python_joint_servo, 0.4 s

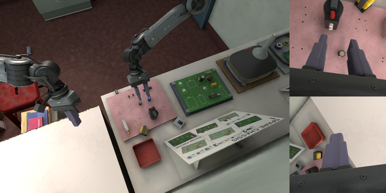R joints -11 66 -36 136 -6 -65 -62, 358 -275 274, 59 -6 -80, -56 -75 -36, 0. L joints 38 26 -118 99 39 -65 -109, 335 42 104, 62 -11 -78, -16 -99 1, 37. Torso joints 611. Base. Camera 697 -187 970, -37 24 -90, 55 84 0
right.servo_j([-0.193, 1.152, -0.630, 2.377, -0.112, -1.138, -1.084])
right.gripper.move(0.000)
left.servo_j([0.661, 0.454, -2.054, 1.728, 0.674, -1.142, -1.902])
left.gripper.move(0.037)
torso.move(0.611)
base.move(0.000, 0.000, 0.000)

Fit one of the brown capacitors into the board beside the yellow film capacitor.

right.servo_j([-0.194, 1.154, -0.629, 2.377, -0.112, -1.135, -1.083])
left.servo_j([0.587, 0.354, -2.028, 1.549, 0.641, -1.103, -1.849])
